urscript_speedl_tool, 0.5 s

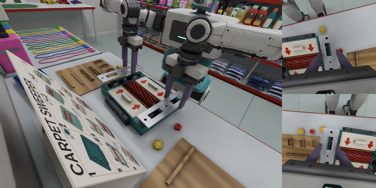R -34 335 598, 0 100 1, 65 0 -76, 61. L 159 336 371, 0 100 0, 65 -1 -76, 61. Base. Camera 428, 5 65 76, 100 -8 0

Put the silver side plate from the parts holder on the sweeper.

speedl(in_tool([0.000, 0.047, 0.041, 0.00, 0.00, 0.00]), a=5) # right
rq_move(153) # right
speedl(in_tool([0.001, -0.046, 0.040, 0.00, 0.00, 0.00]), a=5) # left
rq_move(153) # left
set_base([0.000, 0.000, 0.000])
